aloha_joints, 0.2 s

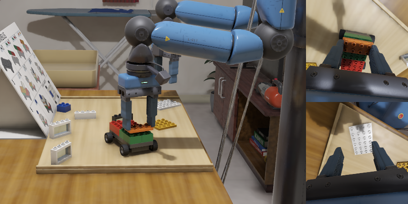R joints 1 -26 124 0 -98 -38, 273 -219 104, 0 0 -100, -60 80 0, 62. L joints 0 -9 108 0 -99 -67, 382 218 91, 0 0 -100, 92 40 0, 56. Torso joints 799. Base. Camera 450 1410 482, -8 -96 -27, -100 8 2
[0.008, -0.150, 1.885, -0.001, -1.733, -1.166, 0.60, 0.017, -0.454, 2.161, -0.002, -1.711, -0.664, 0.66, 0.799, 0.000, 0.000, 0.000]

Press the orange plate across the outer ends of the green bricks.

[0.008, -0.150, 1.881, 0.000, -1.729, -1.165, 0.48, 0.017, -0.454, 2.161, -0.002, -1.711, -0.664, 0.66, 0.799, 0.000, 0.000, 0.000]
